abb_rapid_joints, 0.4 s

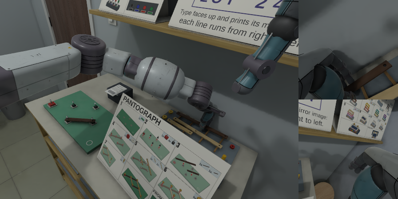R joints 149 38 -81 117 -92 115 -78, 590 -99 522, 0 -1 -100, 87 -50 0, 119, tips 21 -14 152, 30 130 154, 6 130 155. L joints 114 35 -103 82 52 -61 76, 917 180 54, 0 0 -100, -97 -25 0, 16, tips 22 -39 153, 33 -76 154, 9 -75 154. Torso joints 436. Base. Camera 334 -136 609, 48 66 -58, 83 -56 6
T_ROB_R: MoveAbsJ [148.7,38.2,-81.3,116.7,-91.6,114.9,-78.0], vmax, fine, tool0;
T_ROB_R: g_MoveTo 119.0;
T_ROB_R: Set_thumb [21.3,-13.6,151.9];
T_ROB_R: Set_index [29.9,129.6,153.6];
T_ROB_R: Set_middle [5.8,130.3,154.5];
T_ROB_L: MoveAbsJ [114.5,35.4,-102.9,82.2,52.2,-61.3,76.1], vmax, fine, tool0;
T_ROB_L: g_MoveTo 15.7;
T_ROB_L: Set_thumb [21.8,-39.2,153.3];
T_ROB_L: Set_index [33.3,-75.9,154.4];
T_ROB_L: Set_middle [8.9,-74.6,154.4];
Set_torso [435.9];
Set_base [0.0,0.0,0.0];

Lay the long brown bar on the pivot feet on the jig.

T_ROB_R: MoveAbsJ [148.7,38.1,-81.2,116.8,-91.6,115.0,-77.9], vmax, fine, tool0;
T_ROB_R: Set_thumb [21.2,-13.5,151.9];
T_ROB_L: MoveAbsJ [115.3,36.9,-102.4,84.4,52.4,-62.6,76.4], vmax, fine, tool0;
T_ROB_L: g_MoveTo 1.0;
T_ROB_L: Set_thumb [22.2,-48.1,151.2];
T_ROB_L: Set_index [32.7,-72.7,153.5];
T_ROB_L: Set_middle [8.4,-69.1,152.0];
Set_base [0.0,-0.1,0.0];
